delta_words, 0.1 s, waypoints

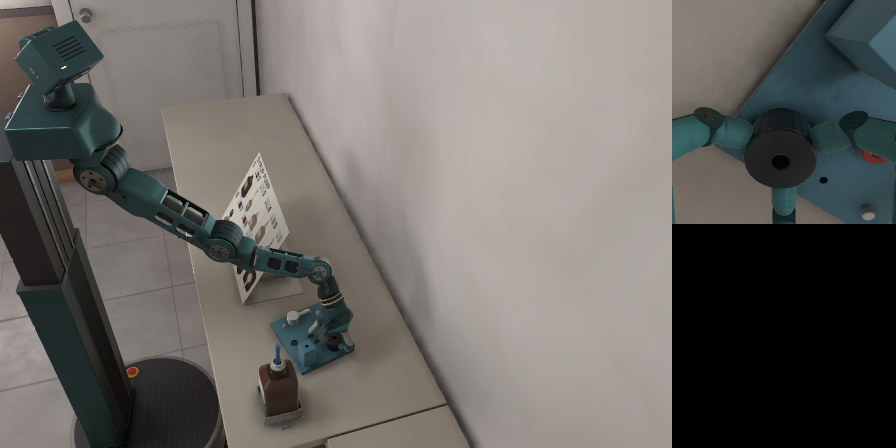R 41 1347 1040, 0 100 0, -64 0 77, 42, tips 0 -32 138, 25 14 136, -24 14 136. Base. Camera 1377, 2 66 75, 100 -3 0

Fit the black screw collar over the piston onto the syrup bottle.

R left 1 up 26 near 2 cw 1 close 15t500504498i494496497m506497497 B500500500
